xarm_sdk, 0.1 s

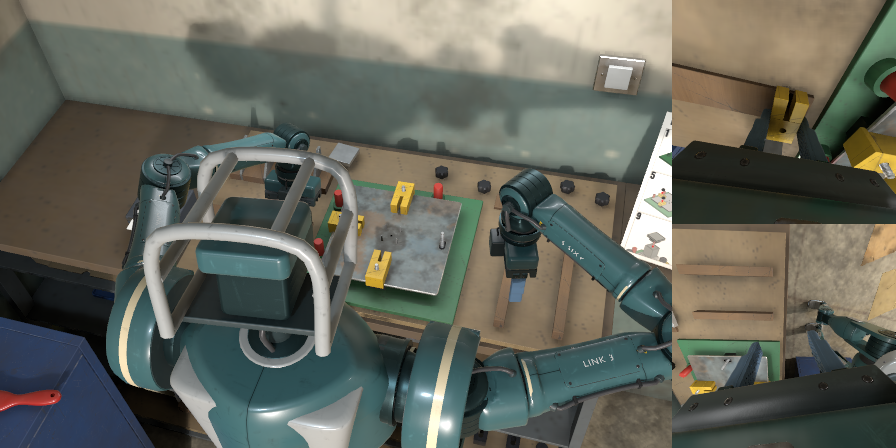R 365 -266 222, 0 0 -100, -97 -25 0, 64. L 531 214 42, -26 1 -97, 0 -100 0, 36. Base. Camera -429 -300 1280, 60 26 -76, 30 -95 -9
right.set_servo_cartesian([365.3, -266.5, 221.7, 179.8, 0.3, -75.3])
right.set_gripper_position(497)
left.set_servo_cartesian([530.7, 214.4, 41.9, -179.7, 15.1, -0.2])
left.set_gripper_position(278)
base.move(0.0, 0.0, 0.0)

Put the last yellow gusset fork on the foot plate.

left.set_servo_cartesian([530.6, 214.5, 42.0, -179.7, 15.1, -0.2])
left.set_gripper_position(4)
